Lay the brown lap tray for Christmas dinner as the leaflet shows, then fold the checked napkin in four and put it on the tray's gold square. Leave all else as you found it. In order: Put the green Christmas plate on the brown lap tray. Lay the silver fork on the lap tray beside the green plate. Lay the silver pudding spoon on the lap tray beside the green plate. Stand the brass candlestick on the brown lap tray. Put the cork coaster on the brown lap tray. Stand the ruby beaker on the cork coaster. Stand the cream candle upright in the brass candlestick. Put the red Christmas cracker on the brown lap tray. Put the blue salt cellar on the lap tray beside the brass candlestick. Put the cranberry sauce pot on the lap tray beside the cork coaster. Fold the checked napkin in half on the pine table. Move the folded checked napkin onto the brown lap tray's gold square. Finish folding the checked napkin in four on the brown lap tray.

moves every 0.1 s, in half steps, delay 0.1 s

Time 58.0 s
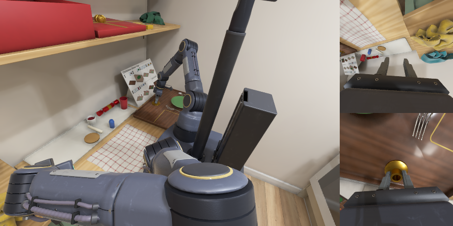C536 R491672524482598500501500400032e535553490 L425617320461572558417500444040e518546268

hold
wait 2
R500500500
hold
hold
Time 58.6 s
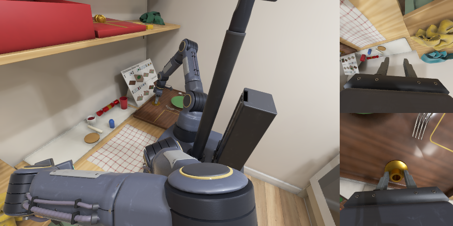C536 R491672524482598500501500400042e535553490 L425617320461572558417500444040e518546268

hold
R498466494500500500540
R490438482500504500540
R466442455500514500540
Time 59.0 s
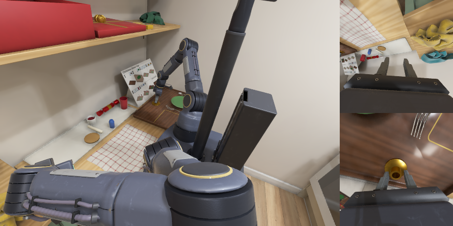C536 R491668524482598500501500400042e535551489 L425617320461572558417500444040e518546268

R447470427499522498540
R432482413499526498538
R432486413500528500500
R432486410500528500500
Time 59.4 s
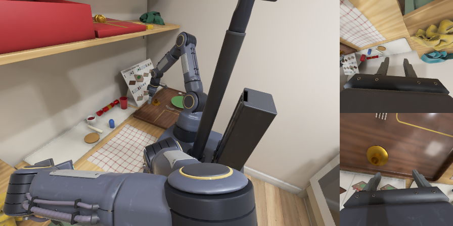C536 R479661508483599502484500401096e529543479 L425617320461572558417500444040e518546268

R435486413499528498500
R432488410499528498500
R432490410500528500500
R435490413500526500500
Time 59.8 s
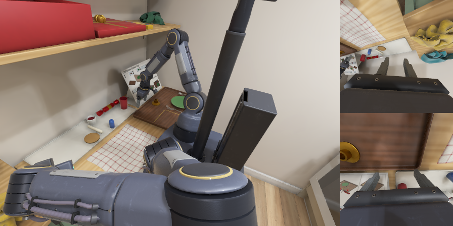C536 R464659489485599505464500407098e516538467 L425617320461572558417500444040e518546268

R432490410498528501500
R432494413498528501500
R434496415499528498500
R435496413499528498500
